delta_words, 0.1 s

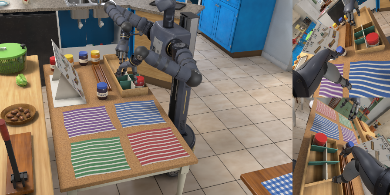R -100 873 1889, 0 100 -1, -20 -1 -98, 80, tips 15 -1 124, 24 94 126, 6 95 125, -10 40 66, -21 39 59. L -54 823 1545, 0 100 0, 70 0 -71, 96, tips 15 12 123, 21 -106 124, 4 -106 125, -13 -107 122, -28 -104 102. Base. Camera 1035, 3 52 85, 100 -5 0

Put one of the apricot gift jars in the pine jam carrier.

R left 34 away 41 cw 1 open 3t500498500i500501500m500502500r500500500l500500500 L right 0 tipaway 0t500500500 B500500500
